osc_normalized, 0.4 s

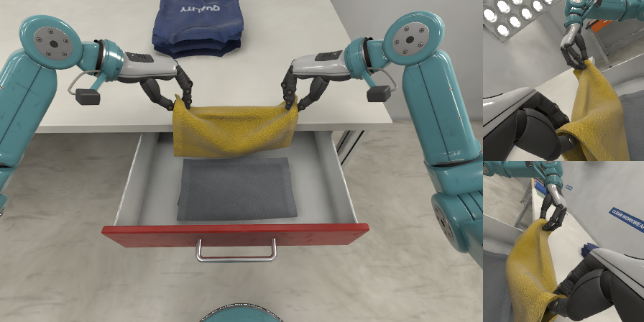R 573 -107 877, 2 24 -97, 52 83 21, 1, tips 14 34 125, 19 50 125, 3 51 126. L 570 132 877, 3 -24 -97, -54 81 -22, 3, tips 16 -39 123, 22 -58 125, 4 -57 125. Base. Head 0 56. Camera 197 0 1219, 56 0 -83, 0 -100 0

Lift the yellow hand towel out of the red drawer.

[0.054, 0.001, -0.007, 0.000, 0.016, -0.012, 1.00, 0.000, 0.000, 0.000, 0.000, 0.000, 0.000, 0.000, 0.000, 0.000, 0.054, -0.001, -0.003, 0.001, 0.028, -0.002, 1.00, 0.000, 0.000, 0.000, 0.000, 0.000, 0.000, 0.000, 0.000, 0.000, 0.000, 0.000, 0.000, 0.000, 0.000]
